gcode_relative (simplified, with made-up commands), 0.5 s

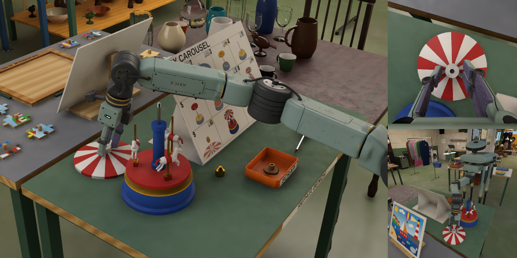R 920 290 51, 24 10 -97, 38 -92 0, 44. Base. Camera -20 1034 835, 55 -65 -52, -74 -67 4

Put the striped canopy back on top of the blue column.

G91 G1 X0.0 Y0.0 Z0.0 A0.0 B0.0 C0.0 S19.8
